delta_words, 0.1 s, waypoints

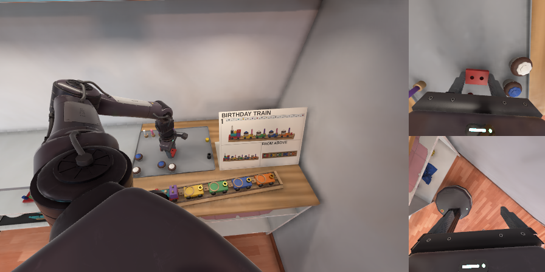R 409 449 -167, 0 100 0, 74 0 -67, 110. L -179 694 505, 0 100 0, -23 0 -97, 51. Base. Head 42 48. Camera 721, 0 74 67, 100 0 0

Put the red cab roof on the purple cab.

R near 1 tipaway 0 L right 8 up 51 near 47 tipright 1 close 10 B500500499 E497501
